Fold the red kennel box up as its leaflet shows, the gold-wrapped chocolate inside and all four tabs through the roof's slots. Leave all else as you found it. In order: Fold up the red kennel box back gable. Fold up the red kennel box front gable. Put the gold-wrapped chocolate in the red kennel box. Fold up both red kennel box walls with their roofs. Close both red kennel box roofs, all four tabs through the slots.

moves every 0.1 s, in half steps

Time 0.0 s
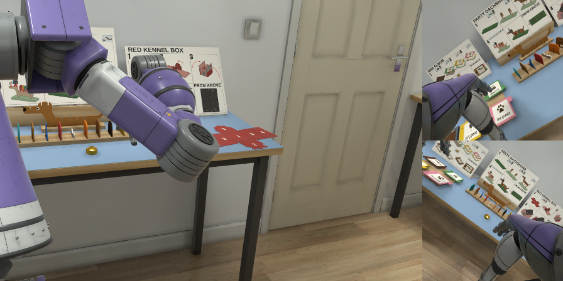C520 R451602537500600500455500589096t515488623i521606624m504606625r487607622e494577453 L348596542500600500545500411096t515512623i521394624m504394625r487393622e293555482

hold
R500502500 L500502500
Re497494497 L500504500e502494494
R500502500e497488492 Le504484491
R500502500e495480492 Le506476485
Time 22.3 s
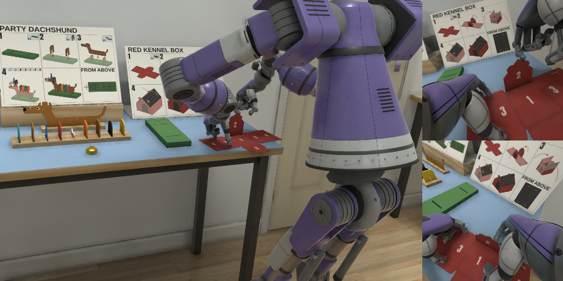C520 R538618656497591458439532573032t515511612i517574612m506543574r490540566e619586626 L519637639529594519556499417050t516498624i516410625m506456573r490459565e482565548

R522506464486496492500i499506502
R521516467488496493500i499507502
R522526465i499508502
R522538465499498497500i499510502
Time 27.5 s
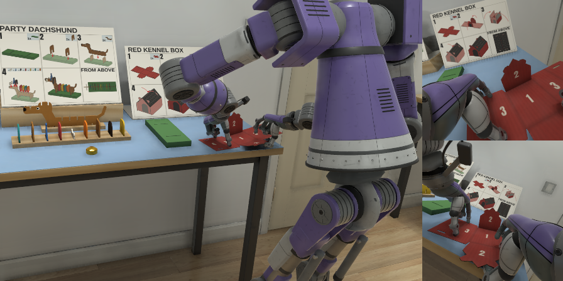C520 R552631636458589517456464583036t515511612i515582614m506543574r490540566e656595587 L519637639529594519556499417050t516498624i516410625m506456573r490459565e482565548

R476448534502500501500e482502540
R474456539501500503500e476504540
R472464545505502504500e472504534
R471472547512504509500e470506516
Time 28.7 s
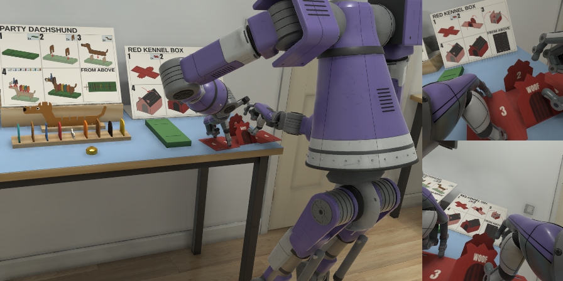C520 R541625654444568548477432569035t514512612i515582614m506543574r490540566e638600579 L519637639529594519556500417050t516498624i516410625m506456573r490459565e482565548

R500532500
R495524507496498499500
R495522509491496495500t500499500e497500518
R494516510490496494500e502500524
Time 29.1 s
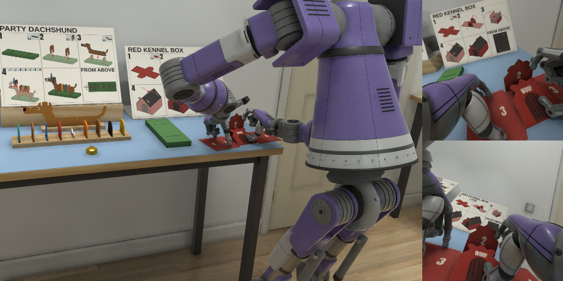C520 R540631655444568547476432570035t515512612i515582614m506543574r490540566e637600580 L519637639529594519556500417050t516498624i516410625m506456573r490459565e482565548

R495514509491498495500e503500527
R496512505e504500523
Re504498517
R499506504t500499500
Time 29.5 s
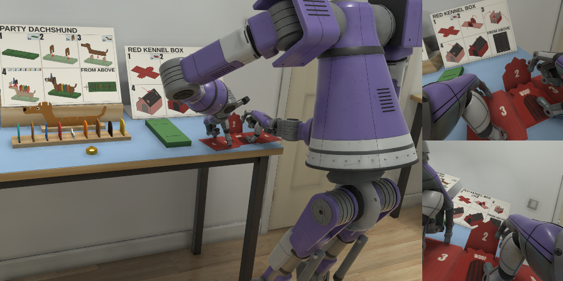C520 R539633655445572544474436572035t515512612i515582614m506543574r490540566e638600585 L519637639529594519556499417050t516498624i516410625m506456573r490459565e482565548

hold
hold
hold
Rt499498501
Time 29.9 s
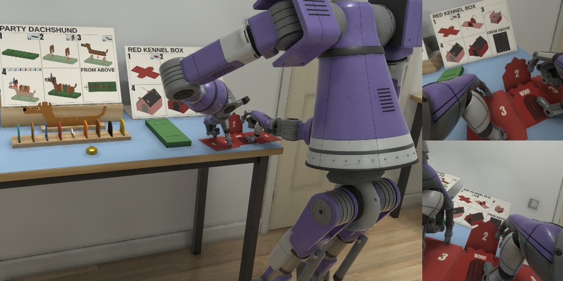C520 R539633656446572543473436572035t515512612i515582614m506543574r490540566e638600585 L519637639529594519556499417050t516498624i516410625m506456573r490459565e482565548

hold
Rt499497501
R499502502504502501500
R503494499506502502500
R504482495509502505500
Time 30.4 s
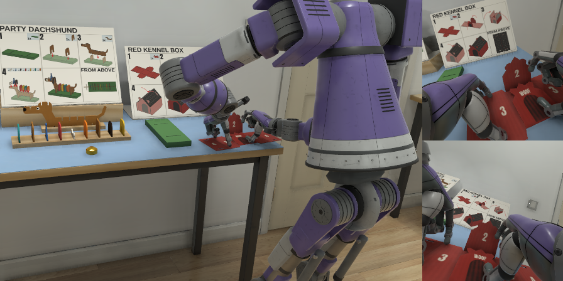C520 R540632655445571545474435571037t515511613i515582614m506543574r490540566e638600585 L519637639529594519556499417050t516498624i516410625m506456573r490459565e482565548

R504468495510504506500
R503460497505502504500
R501454503493498495500t500501500
R503454499481494488500
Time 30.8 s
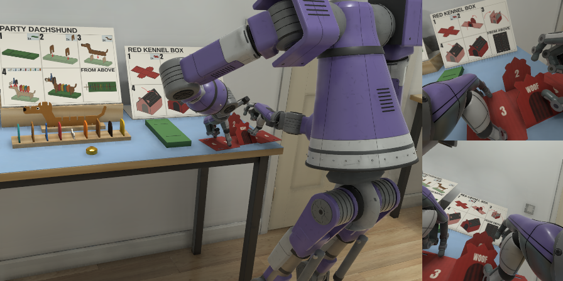C520 R540623655446571545475435572037t515510613i515582614m506543574r490540566e640599583 L519637639529594519556499417050t516498624i516410625m506456573r490459565e482565548

R504458489472490483500e535488560
R511474476469488480500e536484567
R515492465467488479500e533482560
R517504468473490481500
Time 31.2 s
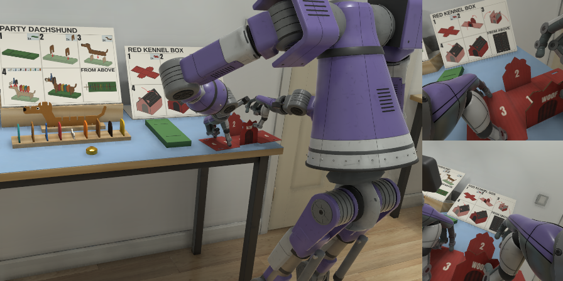C520 R543619648454585524461456581037t515511613i515582614m506543574r490540566e647596596 L519637639529594519556499417050t516498624i516410625m506456573r490459565e482565548

R510504480485494490500
hold
R498500499498500499500
hold
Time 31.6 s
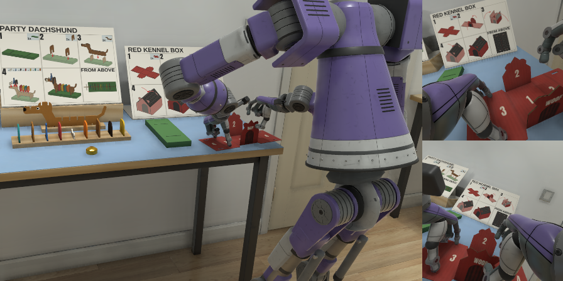C520 R544620647456588520458461582037t515511613i515582614m506543574r490540566e649595598 L519637639529594519556499417050t516498624i516410625m506456573r490459565e482565548

R499500502
hold
R499502502
R499502504
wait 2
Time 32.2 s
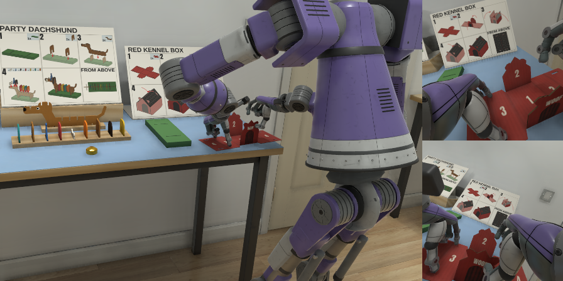C520 R544620647456588520459461582037t515511613i515582614m506543574r490540566e649595599 L519637639529594519556499417050t516498624i516410625m506456573r490459565e482565548

hold
R494476510488496491500
R484454520474490484500
R468458533467488479500
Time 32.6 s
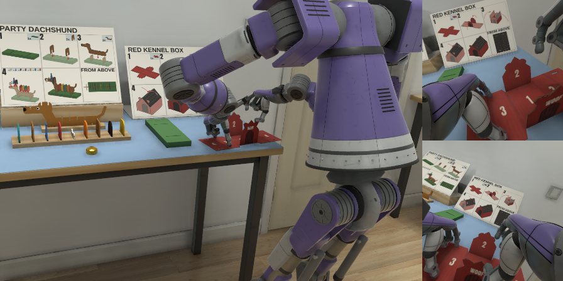C520 R542614649462592508453473584037t515511613i515582614m506543574r490540566e646594606 L519637639529594519556499417050t516498624i516410625m506456573r490459565e482565548

R457480546467488479500
R453498551469488480500
R455504551470488478500
R461514541471490476500
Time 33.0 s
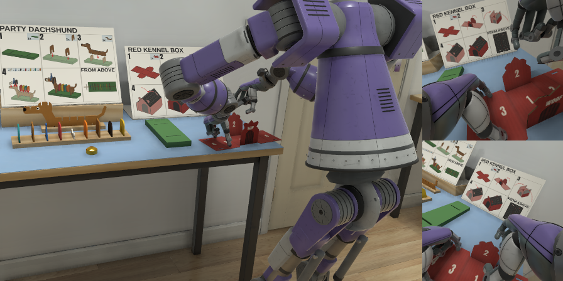C520 R534614658478596485444500583037t515511613i515582614m506543574r490540566e631588623 L519637639529594519556499417050t516498624i516410625m506456573r490459565e482565548

R473522526475492476500
R488528508481494478500
R500528496486494480500
R511522483492496486500
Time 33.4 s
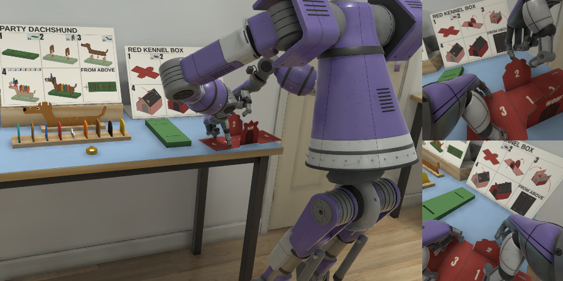C520 R532619658494596472441519579037t515511613i515582614m506543574r490540566e620584629 L519637639529594519556500417050t516498624i516410625m506456573r490459565e482565548

R516512476e516502498
R514506480
R509502486
hold
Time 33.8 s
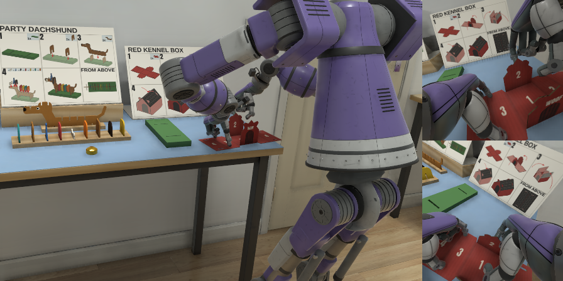C520 R535620654495596472441520579037t515511613i515582614m506543574r490540566e623585628 L519637639529594519556500417050t516498624i516410625m506456573r490459565e482565548

R503500499
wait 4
R500502500
hold
hold
hold
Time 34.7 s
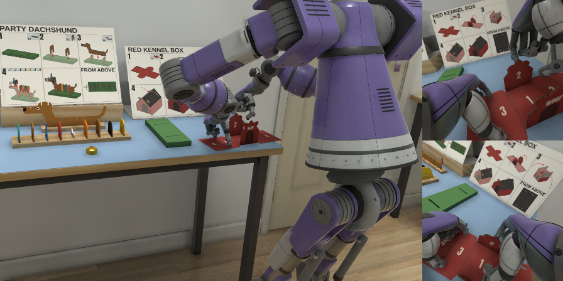C520 R535620654495596472441520579037t515511613i515582614m506543574r490540566e623585628 L519637639529594519556500417050t516498624i516410625m506456573r490459565e482565548

R495492507t500498503i500502503 L501508496m500500501
R493482512 L501498496t499499500i499499500r500501501
R499464515498506499500t500499502 L491472495497498501500t499501500i499499500m500500501
R511454511498512499500 L478448491499496502500t499502500m500500501
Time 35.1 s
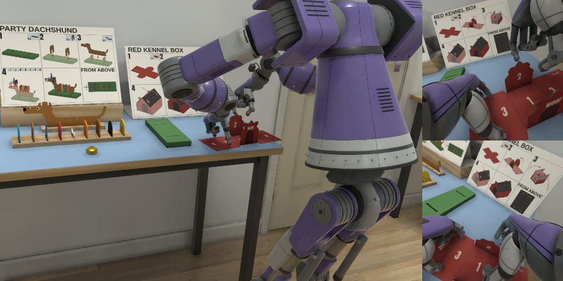C520 R535615656494596471444521580039t515509616i515584616m506543574r490540566e622584629 L518633638528594518557499418050t515497624i515409625m506456574r490460565e481564548

R527466513497522501500 L445448477497492503500e466456472
R540488518497530501500 L416470462492488503500e464452459
R547502522496536499500 L397482454492486505500e465454450
R547504522496538499500 L397484454492486505500e472458449
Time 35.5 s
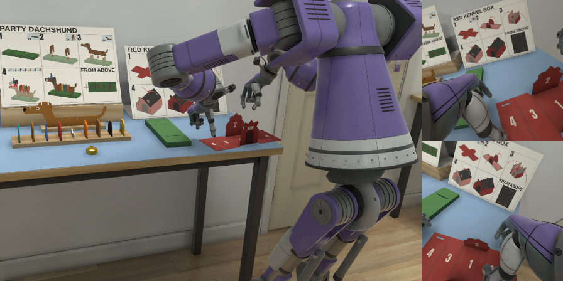C520 R543612660488595471462522590039t515509616i515584616m506543574r490540566e626584629 L500627630524596517564498423051t515499624i515408625m506456574r490460566e475555540

R547506522496538499500 L398486453492486505500e476460450
R545502522496536500500 L399482455492486505500
R547506522496536499500 L396486454489486506500
R545506522496536499500 L399484455492486505500
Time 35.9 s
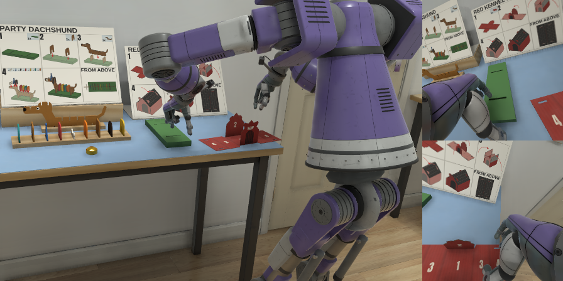C520 R552613665480594473487525596039t515509616i515584616m506543574r490540566e631585627 L479623620519597512571495430051t515499624i515408625m506456574r490460566e471547530

R546506520496536499500 L396484454492486505500
R544504519496536499500 L399486455492486505500
R546504520496538499500 L395484456491486507500e494468472
R545504522496536499500 L397484454491486507500
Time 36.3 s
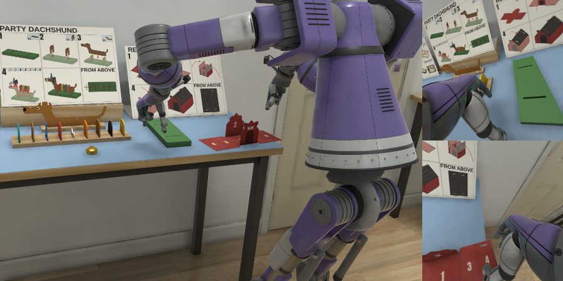C520 R561613669474594477513527595039t515509616i515584616m506543574r490540566e634587624 L458620610514599509578495437051t515499624i515408625m506456574r490460566e469541522

R545504522496536500500 L397484454492486505500
R547506522496538499500 L397484454492484505500
R546508520496536499500 L397482456492484505500
R546514520496536499500 L399484455491486507500
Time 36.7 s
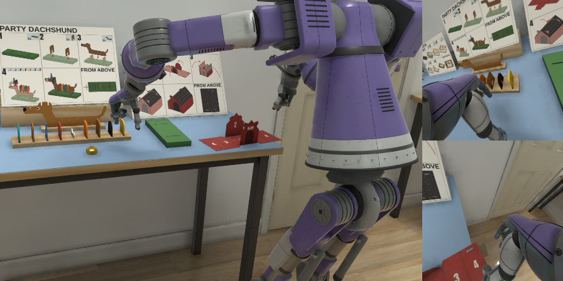C520 R571615674468593481537530588039t515509616i515584616m506543574r490540566e636588622 L437617600510599504584494447051t515499624i515408625m506456574r490460566e469537518

R545522523496538499500 L396484454491486507500
R543532523496536499500e510504491 L402488458492486505500e498490506
R543538521498536499500e512506490 L414510463493488506500e498498516
R543538523498536499500 L434536471494490504500
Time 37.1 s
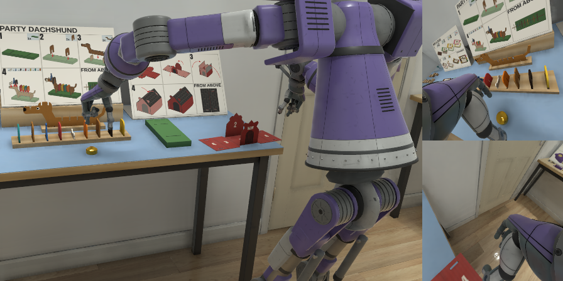C520 R580621679465593488559532574039t515509616i515584616m506543574r490540566e638589620 L418617592506600499589494455051t515499624i515408625m506456574r490460566e468536519

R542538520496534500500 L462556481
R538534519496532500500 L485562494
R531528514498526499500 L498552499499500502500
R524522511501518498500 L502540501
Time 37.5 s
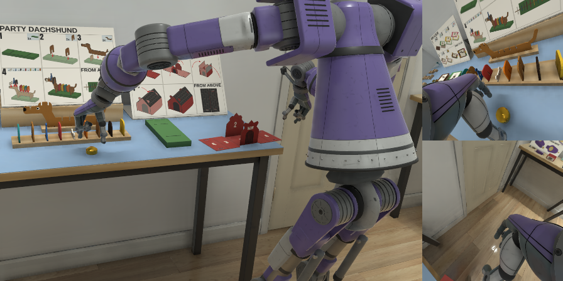C520 R587628683463593493573534560039t515509616i515584616m506543574r490540566e638590618 L414628590505600498590494456051t515499624i515408625m506456574r490460566e469541524

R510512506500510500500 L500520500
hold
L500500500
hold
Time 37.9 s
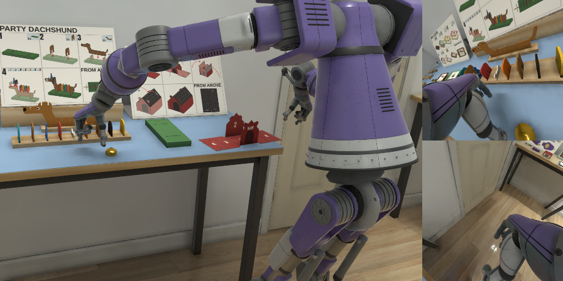C520 R587629684462592495575534557039t515509616i515584616m506543574r490540566e638590618 L414629590505600498590494456051t515499624i515408625m506456574r490460566e469543525

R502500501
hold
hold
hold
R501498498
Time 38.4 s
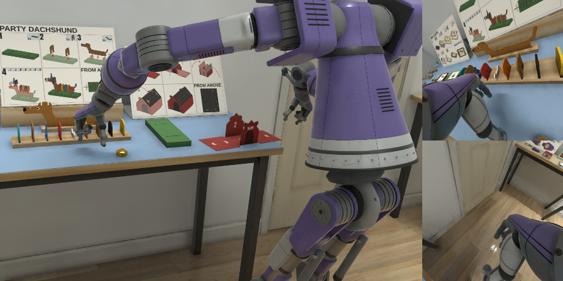C520 R588629684462592495575534557039t515509616i515584616m506543574r490540566e638590618 L414629590505600498590494456051t515499624i515408625m506456574r490460566e469543525

hold
R500500500
hold
L515500499500496500500
R500500500 L539500500500490500500
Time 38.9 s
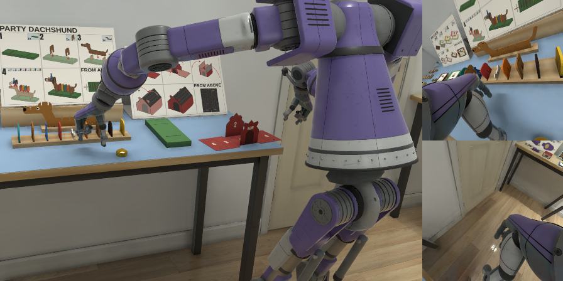C520 R588629684462592494575534557039t515509616i515584616m506543574r490540566e638590618 L415629590505600498590495457051t515499624i515408625m506456574r490460566e469543525

L565500499500484500500
L579500500500480500500
L577500501500480500500
L562502500500484500500
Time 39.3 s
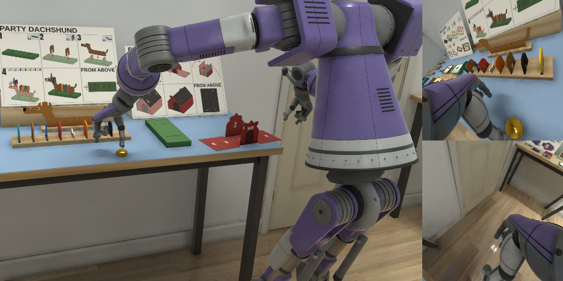C520 R588628684462592494575534557039t515509616i515584616m506543574r490540566e638590618 L430629590505600499595495469051t515499624i515408625m506456574r490460566e469542520

L545502500500488500500
L532500499500492500500e499496502
L523500500501494498500
hold
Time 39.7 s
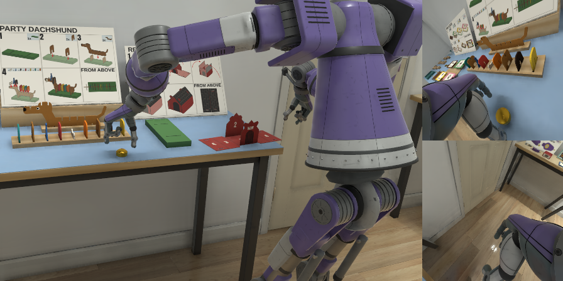C520 R588628684462592495575534557039t515509616i515584616m506543574r490540566e638590618 L437629590505600500597496476051t515499624i515408625m506456574r490460566e469542519

L503502499
hold
hold
L500518500t500496497i500507492
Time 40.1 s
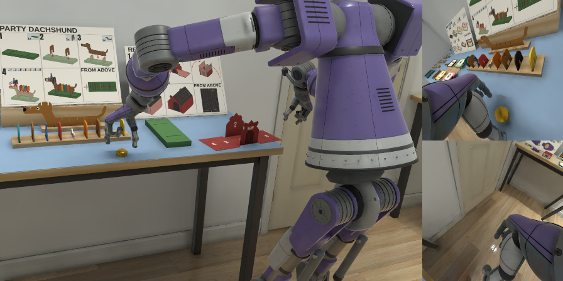C520 R588629684462592494575534557039t515509616i515584616m506543574r490540566e638590618 L437629590505600500597495476050t515498624i515409625m506456574r490460566e469542519

L500534500t501490491i501513484
L500542500t501487483i501512484
L500534500t501490486i501509491
L501526498t500490492i501510498
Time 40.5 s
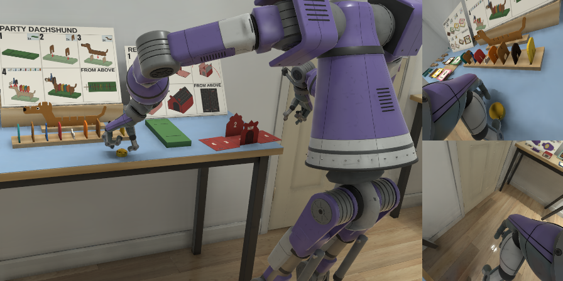C520 R588629684462592494575534557039t515509616i515584616m506543574r490540566e638590618 L437637590505600499597495476027t516483608i516426608m506456574r490460566e470545522

L500518500t501490498i501505500
L500514500t501495499i501505500
L500512500
L500508500i500503500
